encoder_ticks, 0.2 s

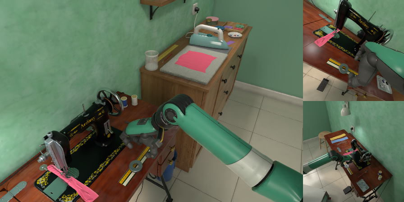R joints -35 12 93 6 -68 -10, 552 387 836, 0 0 -100, 71 70 0, 34, tips 23 20 140, 23 96 142, 8 54 93. Camera 72 460 1437, 77 -19 -61, -24 -97 0
1645,2182,3103,2118,1275,1937,34,23,20,140,23,96,142,8,54,93

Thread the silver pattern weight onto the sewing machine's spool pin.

1637,2181,3093,2113,1286,1945,34,23,20,140,23,96,142,8,54,93
